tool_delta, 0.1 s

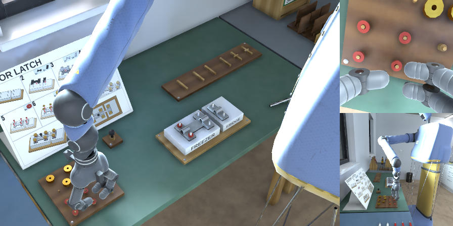R -206 1068 724, 0 100 0, 64 0 77, 18, tips 0 -21 159, 15 19 160, -15 19 160. Base. Camera 1111, 1 71 71, 100 -1 0

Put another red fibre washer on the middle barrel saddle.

R500500507500500500501t500500500i500501500m500500500 B500500500
